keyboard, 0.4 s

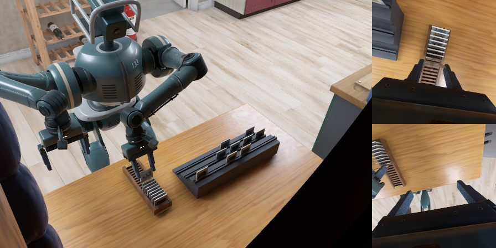R -336 767 703, 0 100 0, -82 0 -58, 110. L -112 904 774, 19 94 -28, -81 0 -58, 49. Base. Camera 1772, 2 66 75, 100 -3 0

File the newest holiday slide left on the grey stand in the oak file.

L> a1 f35 x5
